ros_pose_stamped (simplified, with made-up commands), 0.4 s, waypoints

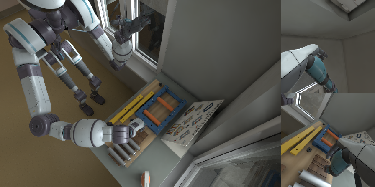R 837 -126 908, 9 -3 -100, 11 99 -2, 25, tips 21 36 153, 29 81 154, 6 81 154. L 585 126 1449, 18 -66 73, -78 -55 -30, 119, tips 21 14 152, 30 -130 154, 6 -130 154. Base. Camera 1028 -362 1937, -29 39 -87, 78 62 2
right_pose: {position: {x: 0.8371, y: -0.1258, z: 0.9079}, orientation: {x: 0.052, y: 0.998, z: -0.010, w: 0.044}}
right_gripper: {position: 0.0248}
right_thumb: {thumb_x: 0.0211, thumb_y: 0.0357, thumb_z: 0.1529}
right_index: {index_x: 0.0294, index_y: 0.0808, index_z: 0.1544}
right_middle: {middle_x: 0.0059, middle_y: 0.0808, middle_z: 0.1541}
left_pose: {position: {x: 0.5849, y: 0.1263, z: 1.4490}, orientation: {x: 0.235, y: -0.283, z: 0.849, w: 0.379}}
left_gripper: {position: 0.1190}
left_thumb: {thumb_x: 0.0214, thumb_y: 0.0135, thumb_z: 0.1519}
left_index: {index_x: 0.0299, index_y: -0.1296, index_z: 0.1536}
left_middle: {middle_x: 0.0058, middle_y: -0.1301, middle_z: 0.1545}
base: {forward: 0.0000, left: 0.0000, turn_left: 0.000}

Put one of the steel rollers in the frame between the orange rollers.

right_pose: {position: {x: 0.8329, y: -0.1836, z: 0.8972}, orientation: {x: 0.052, y: 0.998, z: -0.016, w: 0.042}}
right_gripper: {position: 0.0247}
right_thumb: {thumb_x: 0.0212, thumb_y: 0.0354, thumb_z: 0.1529}
right_index: {index_x: 0.0293, index_y: 0.0806, index_z: 0.1544}
right_middle: {middle_x: 0.0060, middle_y: 0.0806, middle_z: 0.1540}
left_pose: {position: {x: 0.5847, y: 0.1262, z: 1.4491}, orientation: {x: 0.235, y: -0.282, z: 0.849, w: 0.379}}
left_thumb: {thumb_x: 0.0213, thumb_y: 0.0135, thumb_z: 0.1519}
left_index: {index_x: 0.0299, index_y: -0.1295, index_z: 0.1536}
left_middle: {middle_x: 0.0058, middle_y: -0.1300, middle_z: 0.1545}
base: {forward: 0.0001, left: 0.0005, turn_left: 0.000}
